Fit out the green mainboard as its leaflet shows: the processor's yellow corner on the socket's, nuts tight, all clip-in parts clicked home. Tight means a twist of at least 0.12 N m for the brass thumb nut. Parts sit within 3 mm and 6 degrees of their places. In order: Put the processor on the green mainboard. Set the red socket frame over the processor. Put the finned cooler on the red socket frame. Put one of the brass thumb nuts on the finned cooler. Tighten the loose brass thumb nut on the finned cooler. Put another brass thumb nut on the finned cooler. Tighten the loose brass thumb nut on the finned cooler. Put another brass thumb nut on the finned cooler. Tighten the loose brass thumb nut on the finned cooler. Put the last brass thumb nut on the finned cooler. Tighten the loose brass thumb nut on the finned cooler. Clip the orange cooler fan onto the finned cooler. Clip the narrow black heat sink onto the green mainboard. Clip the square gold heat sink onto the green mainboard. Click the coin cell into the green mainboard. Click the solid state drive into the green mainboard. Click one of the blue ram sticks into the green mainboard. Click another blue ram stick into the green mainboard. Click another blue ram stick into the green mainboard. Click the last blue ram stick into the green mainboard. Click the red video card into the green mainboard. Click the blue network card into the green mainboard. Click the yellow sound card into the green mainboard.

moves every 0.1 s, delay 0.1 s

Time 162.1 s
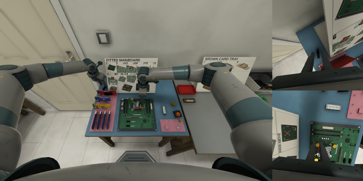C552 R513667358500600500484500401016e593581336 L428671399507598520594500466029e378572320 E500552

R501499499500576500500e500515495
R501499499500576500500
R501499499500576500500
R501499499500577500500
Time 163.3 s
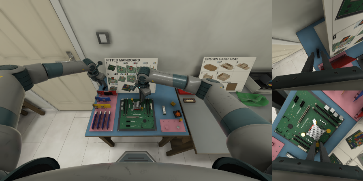C552 R513667358500600500461500592016e593599328 L428671399507598520594500466029e378572320 E500552

hold
hold
R501498499500501500500
hold
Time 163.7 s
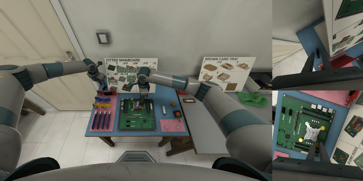C552 R513667358500600500485500599017e592601327 L428671399507598520594500466029e378572320 E500552

hold
R501498499500476500510
R501498499500452500508
R501499499500433500500
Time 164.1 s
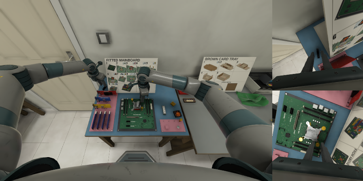C552 R513666358500600500466500594025e592600328 L428671399507598520594500466029e378572320 E500552

R501500499500427500500
R501499499500425500500
R501499499500424500500
R501499499500424500500e500477510
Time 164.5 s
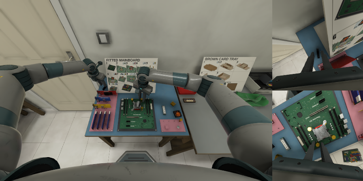C552 R513667358500600500412500547025e593595330 L428671399507598520594500466029e378572320 E500552

R500499499500424500500
R501499499500424500500
R501499498500424500500
R501499499500424501500
